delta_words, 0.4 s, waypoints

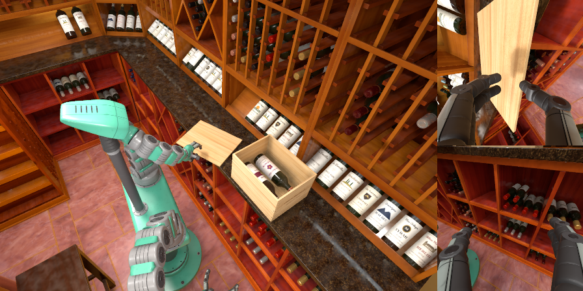R 17 1288 333, 49 35 80, 86 -9 -49, 126, tips 0 -75 146, 12 74 147, -12 74 147. L -122 1114 971, 41 62 67, -33 78 -53, 30, tips 0 24 145, 12 -23 146, -12 -23 147. Camera 2206, 0 74 67, 100 0 0

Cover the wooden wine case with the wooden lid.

R right 0 tipaway 0 L right 11 down 32 away 17 tipaway 2 ccw 3 tipright 1 close 1t500501500i500500500m500501500
